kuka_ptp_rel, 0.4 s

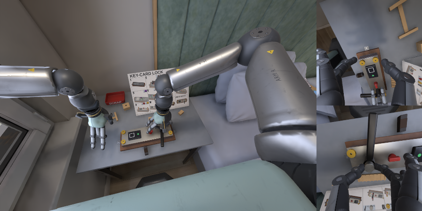R joints 106 25 -117 120 -65 3 95, 421 -96 100, -1 0 -100, 4 100 0, 18, tips 0 -18 144, 23 85 141, 0 17 146, -23 85 142. L joints 118 40 -122 125 -67 10 -28, 436 191 154, 0 -1 -100, 95 -32 0, 59, tips 0 39 145, 23 -100 131, 0 -38 147, -23 -99 132. Torso joints 649. Base. Camera 130 -15 656, 63 -13 -77, -20 -98 0

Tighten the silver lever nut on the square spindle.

R: PTP_REL {A1 -0.90, A2 0.30, A3 1.08, A4 -0.42, A5 -1.22, A6 -0.07, A7 9.39}
R: GRIP(2.9)
R: SET_thumb({thumb_x 0.0, thumb_y 2.4, thumb_z -1.5})
R: SET_index({index_x 0.0, index_y -1.0, index_z 0.6})
R: SET_middle({middle_x 0.0, middle_y -3.6, middle_z -3.1})
R: SET_ring({ring_x 0.0, ring_y -2.3, ring_z 1.4})
L: PTP_REL {A1 -0.01, A2 -0.02, A3 -0.01, A4 -0.05, A5 0.01, A6 0.02, A7 -0.03}
L: GRIP(59.4)
